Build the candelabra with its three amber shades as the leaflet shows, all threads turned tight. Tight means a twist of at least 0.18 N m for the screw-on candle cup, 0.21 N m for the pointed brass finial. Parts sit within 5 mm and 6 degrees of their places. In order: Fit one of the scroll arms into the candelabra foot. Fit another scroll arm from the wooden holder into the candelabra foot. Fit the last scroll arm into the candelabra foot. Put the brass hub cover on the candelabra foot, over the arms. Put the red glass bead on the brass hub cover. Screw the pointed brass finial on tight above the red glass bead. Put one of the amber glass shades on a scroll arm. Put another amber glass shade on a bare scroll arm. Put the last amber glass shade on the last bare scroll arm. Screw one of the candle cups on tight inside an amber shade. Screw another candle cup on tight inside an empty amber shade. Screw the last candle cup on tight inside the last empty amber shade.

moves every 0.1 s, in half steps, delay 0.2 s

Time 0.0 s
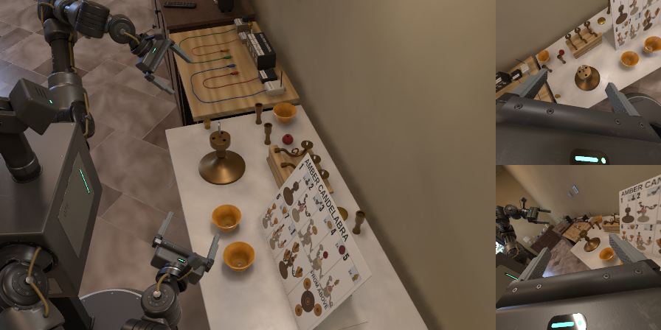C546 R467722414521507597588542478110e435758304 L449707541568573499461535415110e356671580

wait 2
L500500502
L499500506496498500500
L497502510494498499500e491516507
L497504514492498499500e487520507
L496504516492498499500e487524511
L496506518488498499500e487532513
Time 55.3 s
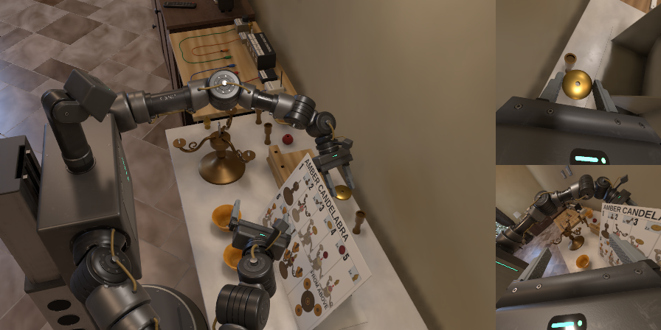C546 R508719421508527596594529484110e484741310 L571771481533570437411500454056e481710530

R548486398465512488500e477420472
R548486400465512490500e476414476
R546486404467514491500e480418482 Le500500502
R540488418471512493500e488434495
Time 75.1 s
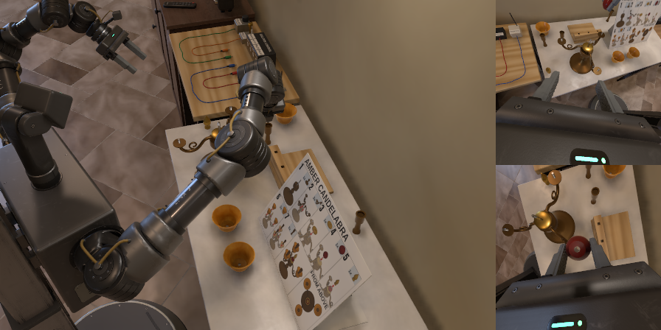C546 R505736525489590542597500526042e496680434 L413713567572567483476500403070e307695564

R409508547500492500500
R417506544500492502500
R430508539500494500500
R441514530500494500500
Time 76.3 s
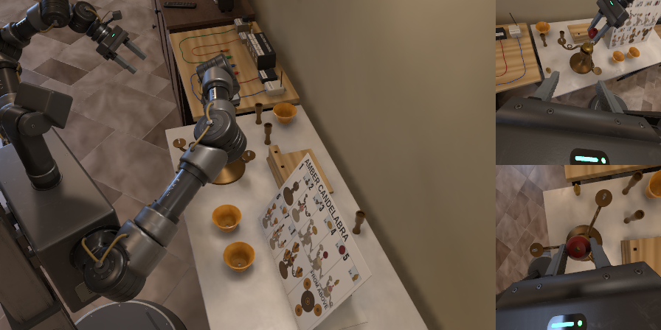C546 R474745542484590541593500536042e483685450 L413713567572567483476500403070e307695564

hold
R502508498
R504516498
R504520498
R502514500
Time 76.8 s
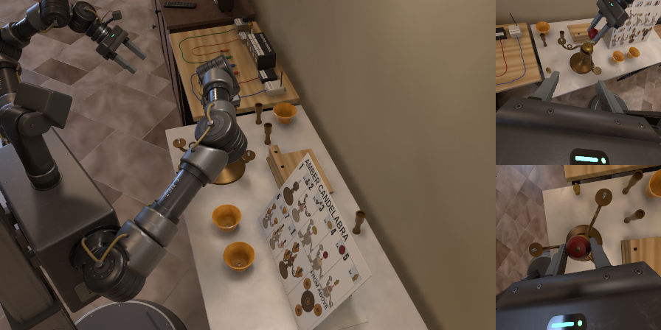C546 R474747541484590541593500536042e483686450 L413713567573567483476500403070e307695564

R500512500
R500510498
R500506498
hold
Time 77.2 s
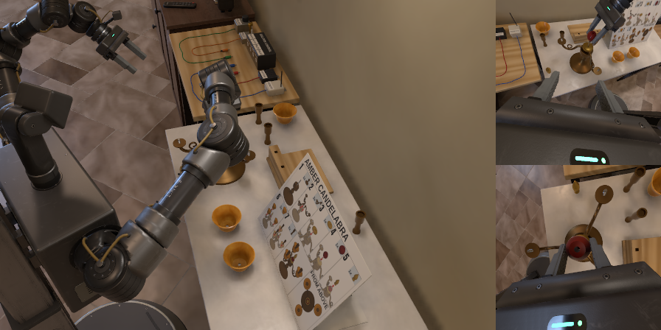C546 R474750541484590541593500536042e485688450 L413713567573567483476500403070e307695564

hold
R500510500
R500522500
R500536498
R502540498
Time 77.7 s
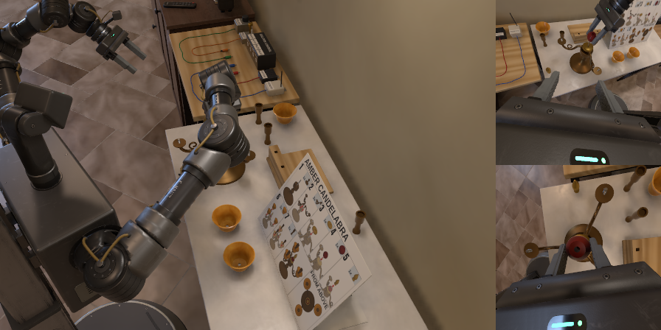C546 R474751541484590541593500536042e485689450 L413713567573567483476500403070e307695564

R500538498
R500528500
R500516500
R500506500500500500513
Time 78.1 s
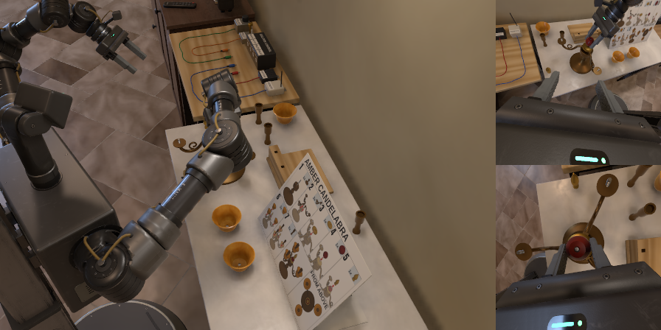C546 R474758541484590541593500536042e487693450 L413713567573567483476500403070e307695564

hold
R500500500
hold
hold
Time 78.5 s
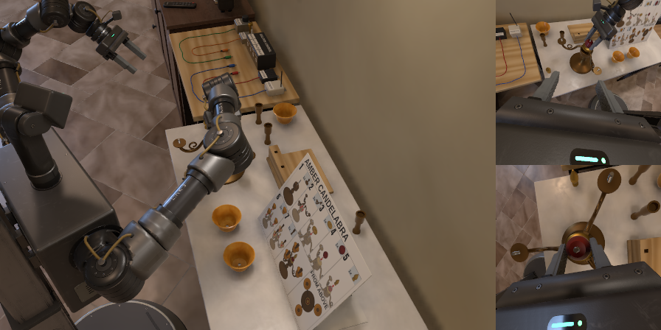C546 R475761541484590541593500536049e487695450 L413713567573567483476500403070e307695564

hold
R500490498 L513510511502490504500
R500480498 L527524527501478508497
R500464498 L546540545501464512500
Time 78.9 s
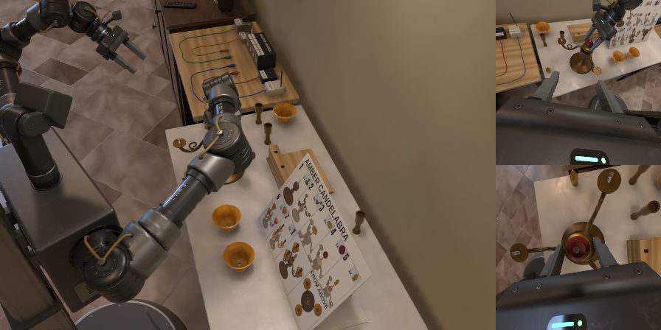C546 R475761541484590541593500536055e487695450 L413713567573567483476500403070e307695564

R502454498 L559552558500452516500
R505444490500502502500 L568562565500440520500
R513440475502502502500 L572568567498434522496e605444512
R526448442506506503500 L570574565496430524500
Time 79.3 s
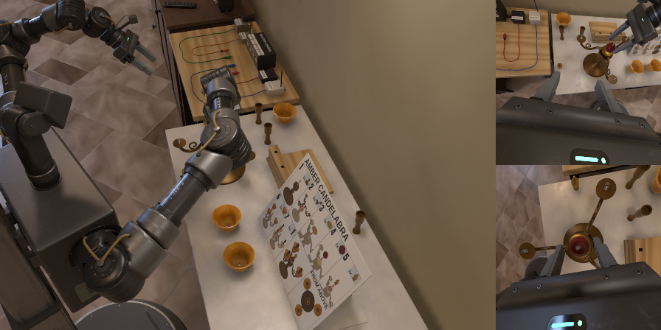C546 R475753541484590541593500536055e486691450 L422722577568574502504499400067e315690566

R541460414508508503500 L566576561494426523497
R546468396508508503500 L563576552490426523500
R547470392508508503500 L561578550486424521500
R545472394510510505500 L552578541482424518500
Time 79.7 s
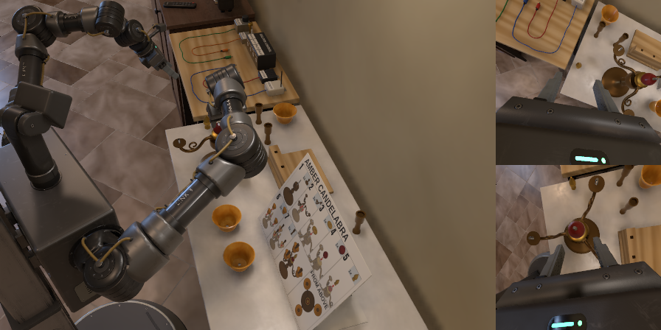C546 R479744531485588544595500532055e496685438 L434735588550583524544499410060e339680568

R545472394510510505500 L545580533480424516495
R547470392508508503500 L540578522479424514500
R547470392508508503500 L539578516477424512497
R545472394508508503500 L533576509475426508500e628550462
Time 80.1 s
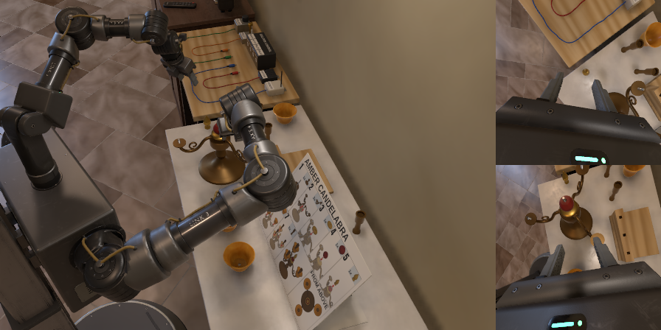C546 R489737507486584552597500525055e511686414 L446753598519593532587499451055e370680566

R545472394508510503500 L530580503475426506500e623556454
R545470394510510503500 L525574494476426502500e605564454
R547470392510510503500 L522574484476426498495e589576459
R547470392510508503500 L518572482477428494500e566574466
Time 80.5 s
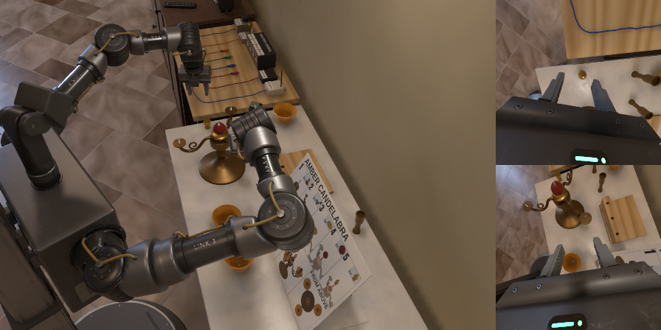C546 R499731486489581558598500519055e518687389 L453769599500598520600500501052e397690559

R545470396508508503500 L518568484479434492500e546566478
R545470396508508501500 L513556489485450492500e525550486
R545468394508510501500 L509542495490468495500e515536495
R545470392508510501500 L504522498496486496500e502522498
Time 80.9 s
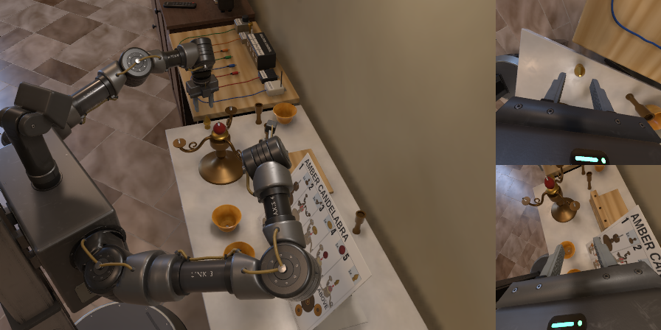C546 R508725464491576564599500513055e518690364 L457783595498600503588500548047e412705551

R547468394510508501500 Le500512500
R546470396510508501500
R544470402508508501500
R539476413506508501500
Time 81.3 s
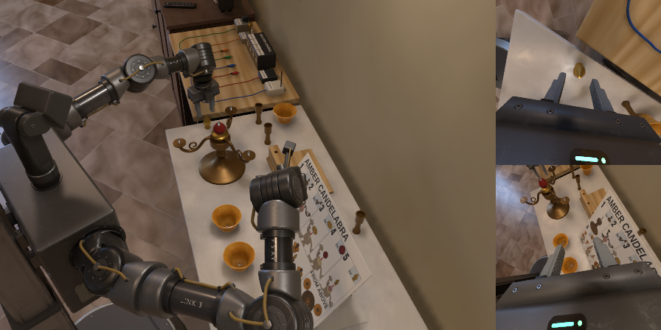C546 R517719442495571570600500507055e512695341 L458787595500600500583500556047e413710551

R531480429506506501500
R523486448504506500500
R516490463502504500500
R508494483
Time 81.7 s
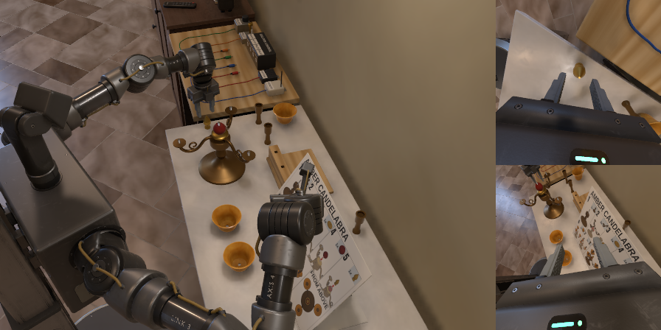C546 R525714426499568574600500501055e506700327 L458787595500600500583499556047e413710551

hold
R500500502500500500500
hold
hold
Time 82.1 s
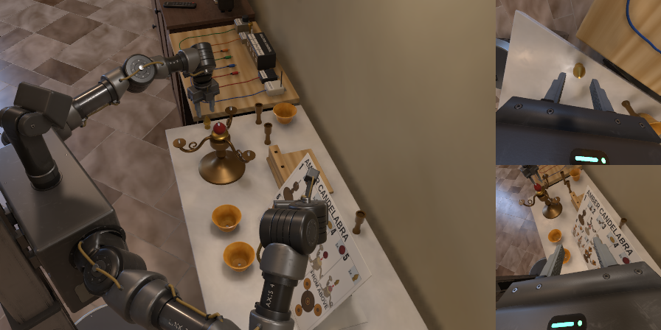C546 R526713422500567574600500500055e504701324 L458787595500600500583500556047e413710551

L500514498
L502532498
L502552500500500502500
L504558502
L502554500
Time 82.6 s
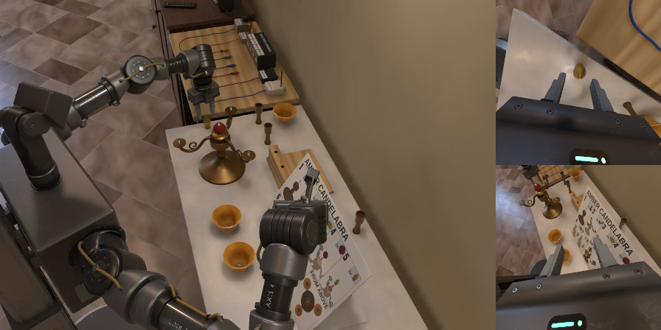C546 R526713422500567574600500500055e504701324 L458789595500600500583500556047e413712551

L502538500500500500460
L500522500500500500460
L500510502500500500460
hold
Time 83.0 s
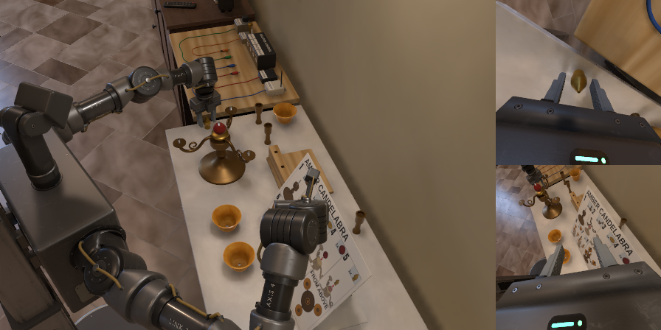C546 R527713422500567574600501500055e504701324 L458800595499600500583500556047e416720548

R500500500
hold
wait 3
R493512511500500500503 L500486500
R482528522498498500509 L500466496500496498500e489468513
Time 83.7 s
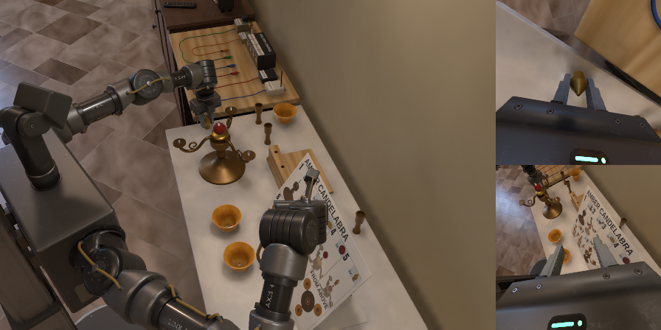C546 R526713422500567574600500500055e504701324 L458801595499600500583501556029e416721548

R468548535 L506438480500482498500e476436522
R457560546496496500515 L510420461500468500500e474422520
R448572553496496500500 L516408441500454500500e472414515
R446578559496494500507 L521408432498444500500e477414506
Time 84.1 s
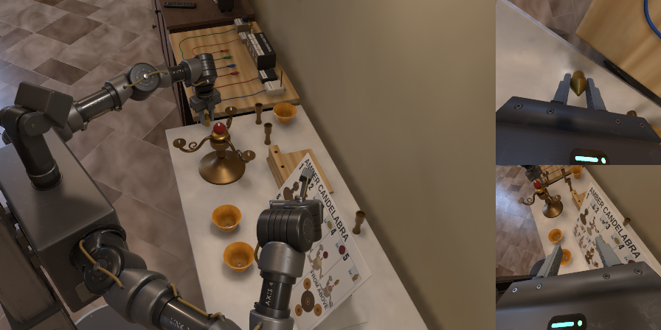C546 R523718426499568574600500501064e505702325 L459796594500600500580500560029e414715550

R444582563496494500500 L521408428498438500500e482414496
R444582563496496502506 L521410426498438502500e492416481
R444582563496496500500 L519410426500438502500e499418472
R446582561496496500507 L519410426500438502500e502422464
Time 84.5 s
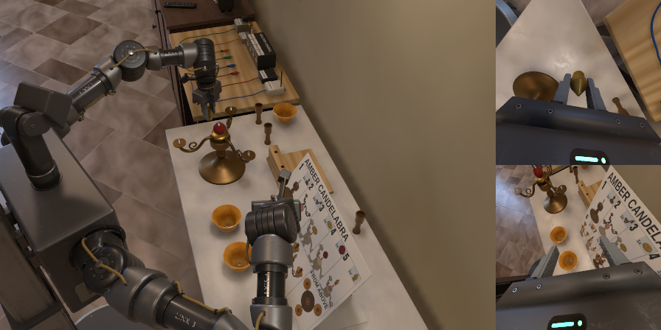C546 R514732436497570572600500504078e508705330 L462780583500600500558500582029e409698552

R446582561496494500500e535510572 L521410428500438500500e504428460
R446582563496494500507 L521412428498438500500e507428452
R444582563496494500500 L521418428498438500500e507432448
R444582563496496500506 L521426426500438500500e510438445
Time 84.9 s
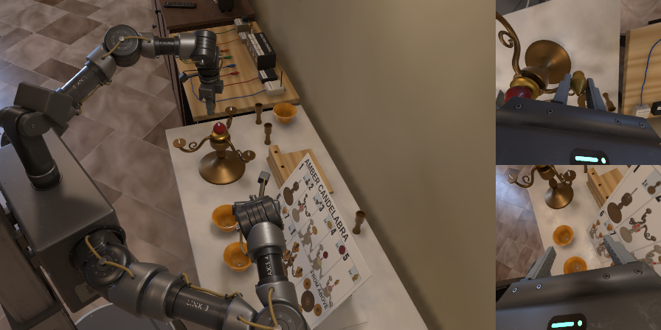C546 R502751451495572569600500507091e515707343 L467759566500600501513499599029e409682546

R446580561496496500500 L521436428500438500500e509448447
R448578559496496500504 L521442430500440500500e511460451
R455568550496496500500 L518454439498446500500e510470457
R462554542496496500500 L515466449498456500500e510480465
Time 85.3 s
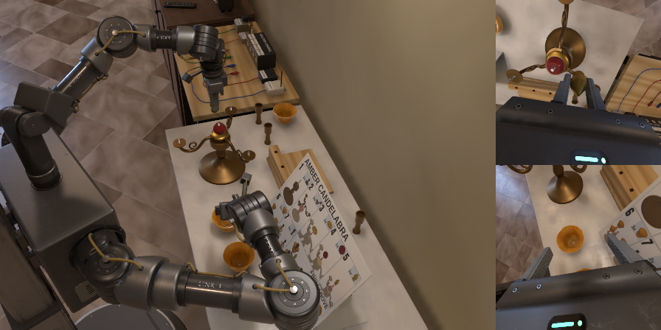C546 R492765462493574567599500510104e522712362 L471745553500600500475500597029e410669535

R473540531 L509492467500472500500e508494485
R482526520 L504518482500486500500e504508504
R491514511 L501528494500494500500
L500520500
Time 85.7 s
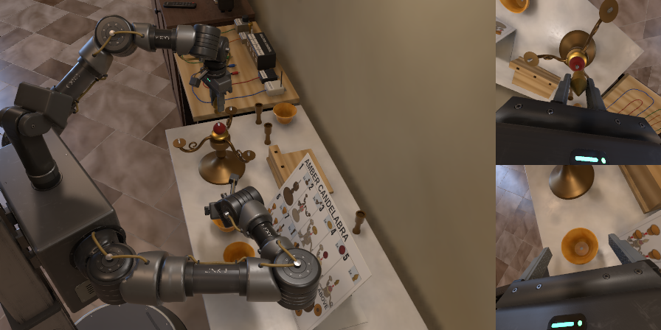C546 R483778472491576564599501513108e523719377 L475737541500600500443500582029e412665528

L500508500
hold
hold
hold
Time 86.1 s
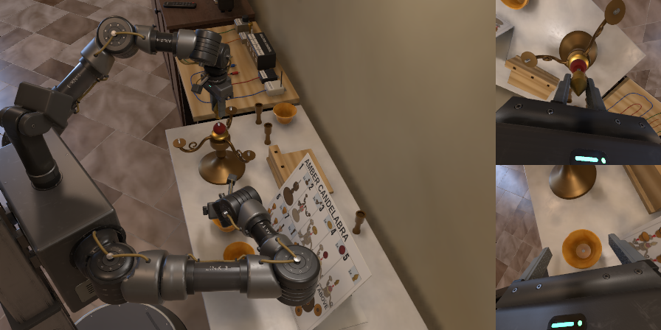C546 R481781474491576564599501513108e523720379 L475742540500600500440500580029e412667530

hold
L500512500498500500500
L500522502
L500528502
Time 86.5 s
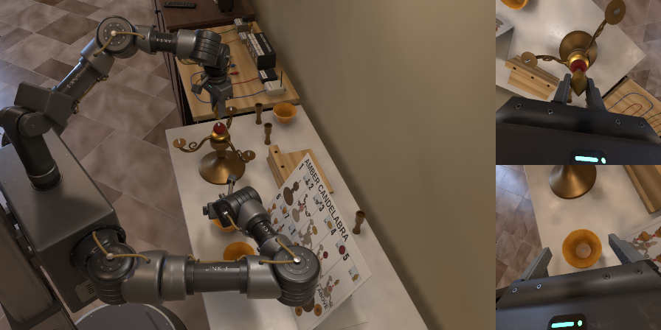C546 R481781474491576564599501513108e523720379 L475742540500600500440500580029e412667530

L500522502
L500518500
L500512500
hold
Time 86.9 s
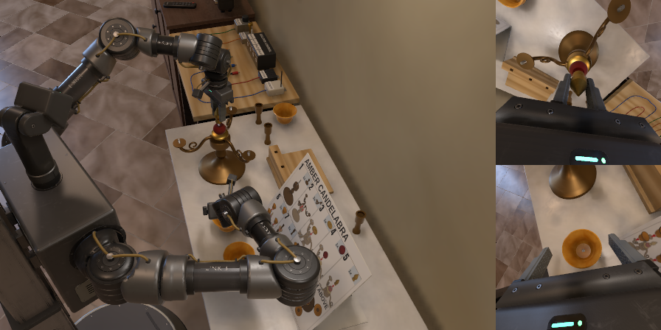C546 R481781474491576564599501513108e523720379 L475747541500600499440500580029e412670533

hold
hold
L500504500
L500508500500508500500
L500508500500544500500
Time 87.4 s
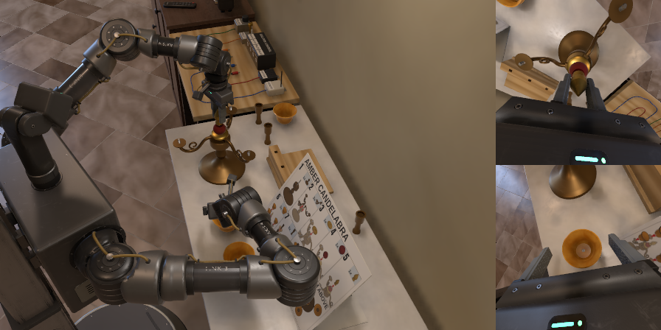C546 R481781474491576564599501513108e523720379 L475748541500600499440500580029e413671533

L502504500500586500500
L502504500500610500500
L502504500500616500500
L502504500500616500500e498494496
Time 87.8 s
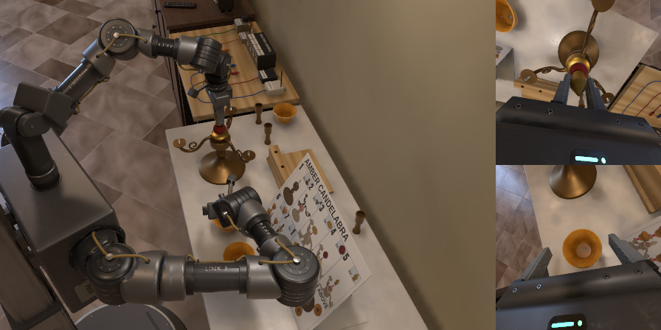C546 R481781474491576564599501513108e523720379 L475749540500600499465500594029e413670533

L502504500500616498500e500502504
L502504500500618498500e499504506
L502504500500616500500e500504504
L502504500500614500500e500502502
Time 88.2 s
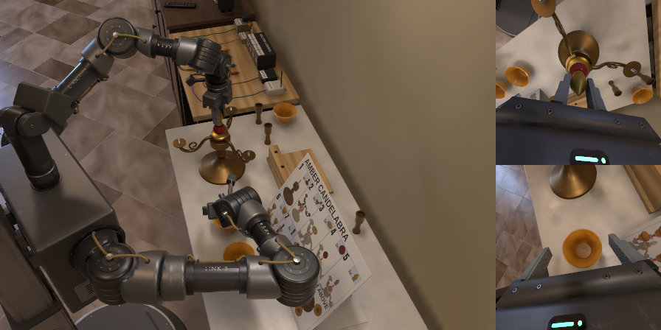C546 R481781474491576564599501513108e523720379 L475749540500600500552500586029e412668531

L502504500500616500500e498500502
L502504500500618498500e498502504
L502504500500616498500e497502506
L502504500500618498500e498502504
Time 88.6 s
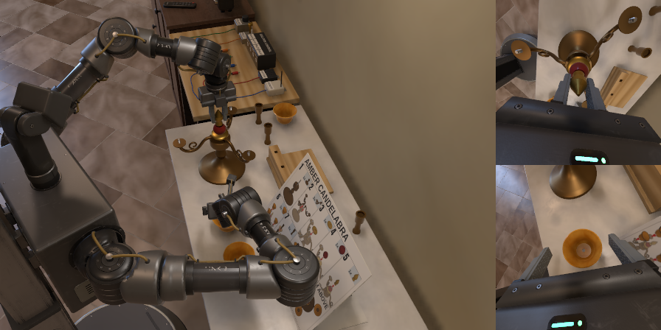C546 R481781474491576564599501513108e523720379 L475749540499600500597501523029e412668532

L502504500500616498500e498500504
L502504500500614498500e497502506
L502504500500616498500e497502508
L502504500500618498500
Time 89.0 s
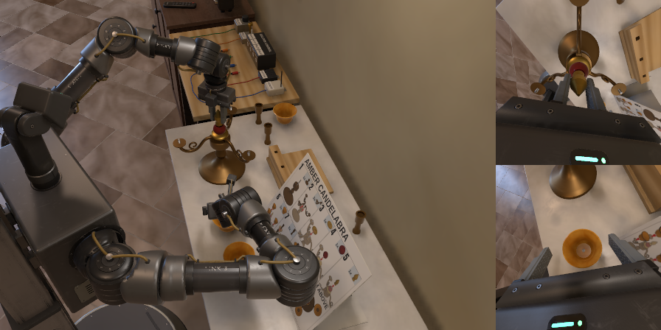C546 R481781474491576564599501513108e523720379 L474749540500600500584500446029e412668532

L502504500500616498500e496498504
L502504500500614500500e497504506
L502504500498616500500
L502504500498616500500e500502502
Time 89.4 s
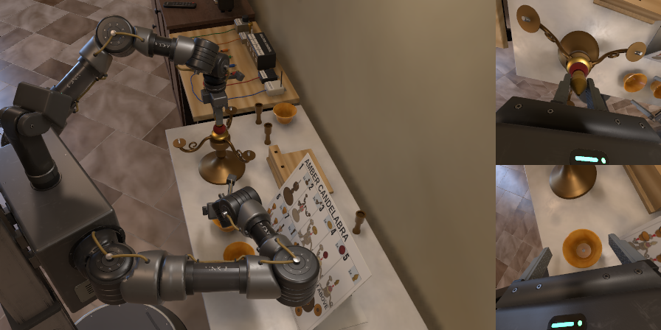C546 R481781474491576564599501513108e523720379 L474749540501600501529500404029e411667532

L502504500500616500500e502506504
L502504500500614500500e502508504
L502504500500614500500e502506504
L502504500500616500500
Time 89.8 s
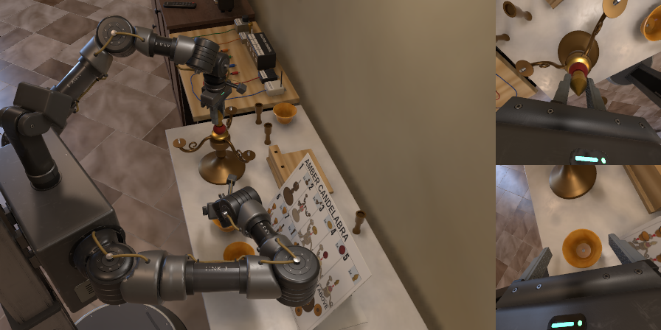C546 R481781474491576564599501513108e523720379 L474749541500600500443500418029e411668533

L502504500500616500500
L502504500500616500500
L502504500500608500500
R500500500 L502504500500572500500
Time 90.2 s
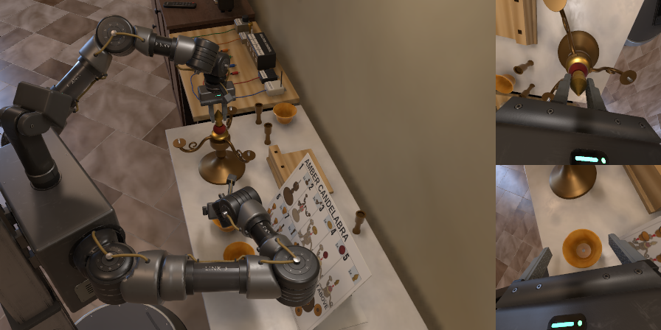C546 R481781474491576564599501513108e523720379 L475749541500600499403500475029e411667532

L502504500500530500500
hold
hold
L500504500500488500510
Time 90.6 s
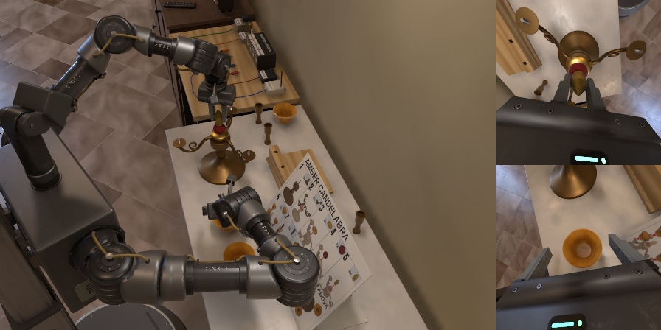C546 R481781474491576564599501513108e523720379 L475749541500600499403500525029e411664529

L500504500500472500507
L500504500500438500500
L502500500500406500500
L500500500500388500500
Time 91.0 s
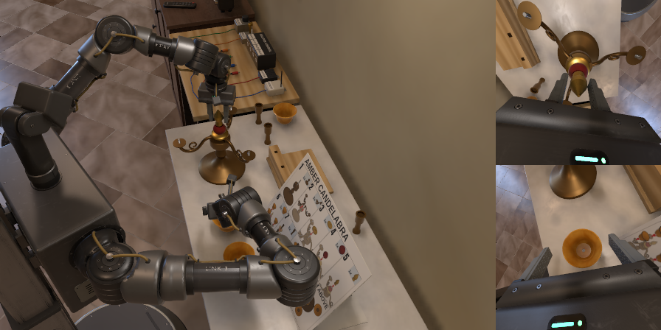C546 R481781474491576564599501513108e523720379 L475750541500600499401500513039e411665530

L500500500500386500500
L498500500500386500500
L500500500500388500500
L500500500500388500500
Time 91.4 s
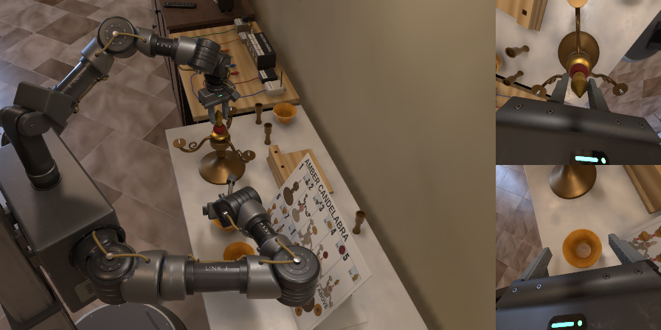C546 R481781474491576564599501513108e523720379 L475750541500600499420500440036e412669533

L500500500500386500500e502506502
L498500500500384500500e500496496
L498498498500386502500e501496494
L500498498500388500500e502500498
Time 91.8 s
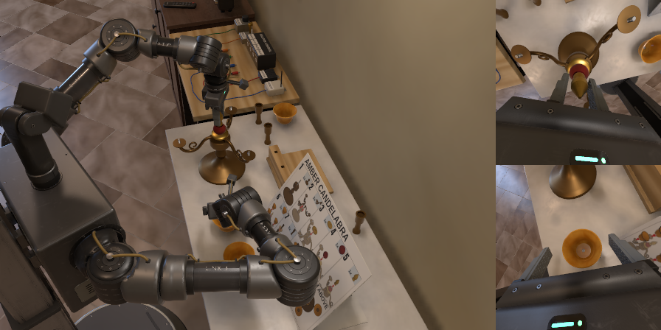C546 R481781474491576564599501513108e523720379 L475750541501600500487500401036e412672536

L500500500500386500500e502500498
L500500500500384500500e500500500
L500498500500386500500e502500498
L500498500500388500500e502498496
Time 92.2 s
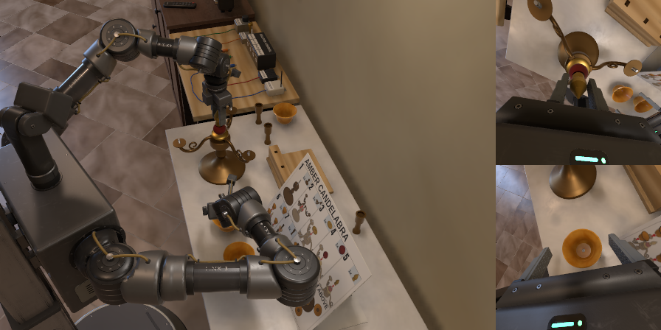C546 R481781474491576564599501513108e523720379 L475750541500600500553500415036e412672535

L498500500500386500500e500498498
L498500500500386500500e500498498
L498500500498386500500e504498498
L500500500498388500500e504500498
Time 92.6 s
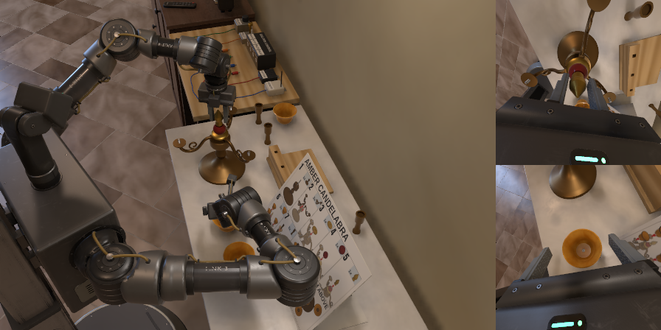C546 R481781474491576564599501513108e523720379 L475750541500600500599500489036e412671534

L500498500500386500500e502502500
L500500500500386502500e500504500
L500500500500386502500e502500496
L500500500500388500500e500498498
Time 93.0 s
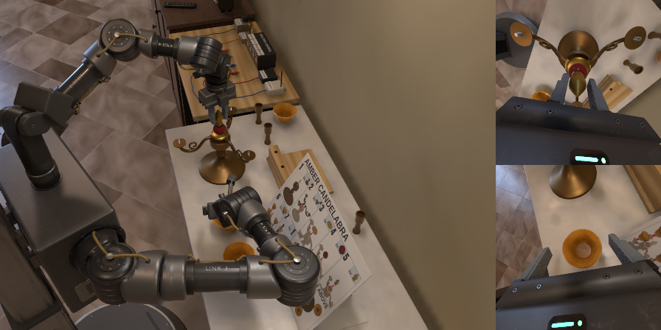C546 R481781474491576564599501513108e523720379 L475749540500600500577500564036e412671534

L500500498500386500500e498498502
L498500498500386500500e498500502
L498500500500386500500e498498502
L500500500500386500500
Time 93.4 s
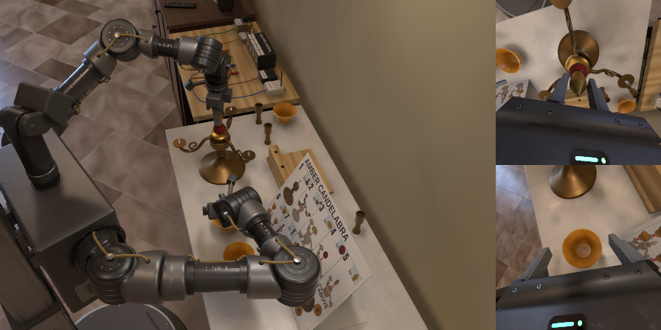C546 R481781474491576564599501513108e523720379 L475749540500600499508501600036e413671534

L500498500498392500465e501508506
L500500500498414500500
L498500500500452500500
L500500500500516500500
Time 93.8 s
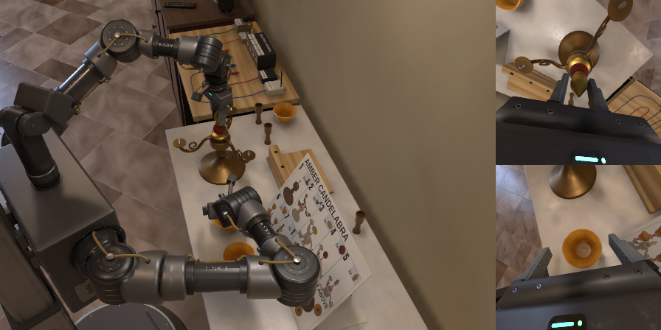C546 R481781474491576564599501513108e523720379 L475749540500600499437501578036e413672535

L500500498500574500500
L500500498500606500500e498476484
L500500498500612500500
L500500500500612500500
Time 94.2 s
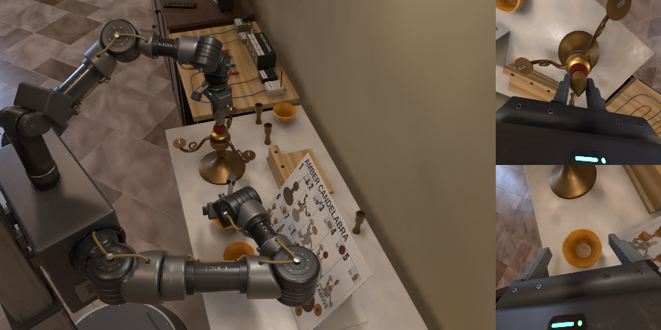C546 R481781474491576564599501513108e523720379 L475749540500600499453501588029e412672535

L498500500500610500500e499490492
L498500500500612500500e498498498
L500500500500612500500e500502500
L500500502500610498500e500502502
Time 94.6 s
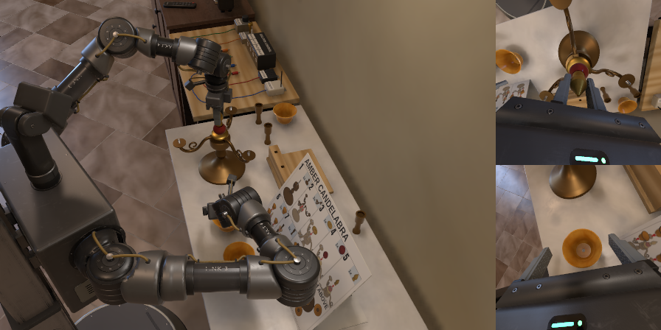C546 R481781474491576564599501513108e523720379 L475749540499600499529501596029e412668532

L500500502500610498500e498500502
L500500502500612498500e498498502
L500500502502612498500e500498502
L502500502500612498500e500500502
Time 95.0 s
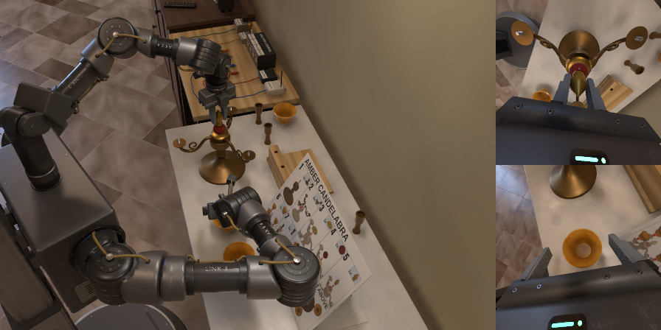C546 R481781474491576564599501513108e523720379 L475750540499600499588501548029e412668532

L502500502500610498500e498500502
L502500502500612498500e496500504
L502500502500612498500e495500506
L502500502500612498500e495502508
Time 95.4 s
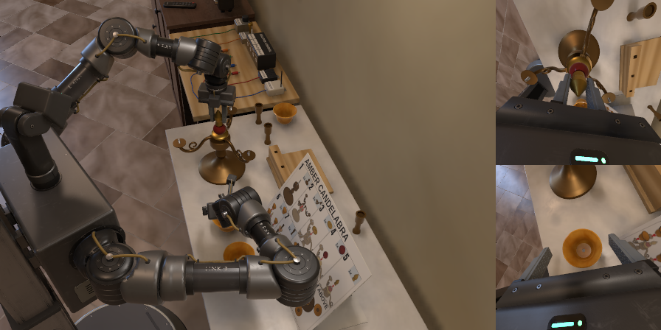C546 R481781474491576564599501513108e523720379 L475750540499600500598501482029e412668532

L502500502500610498500
L504500502498612498500e496500504
L504500502498612498500e495502506
L504500500498614498500e495502506
